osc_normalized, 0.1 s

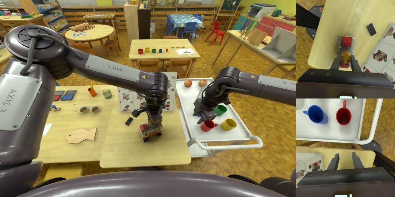R 405 -288 157, 0 0 -100, -98 -18 0, 41. L 385 -22 161, -2 5 -100, 93 38 0, 30. Base. Head -1 50. Camera 132 -3 668, 64 -1 -77, -1 -100 0

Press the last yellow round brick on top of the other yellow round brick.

[0.000, 0.000, 0.000, 0.000, 0.000, 0.000, 0.25, -0.002, -0.001, -0.021, 0.000, 0.000, 0.000, 0.99, 0.000, 0.000, 0.000, 0.000, 0.000]
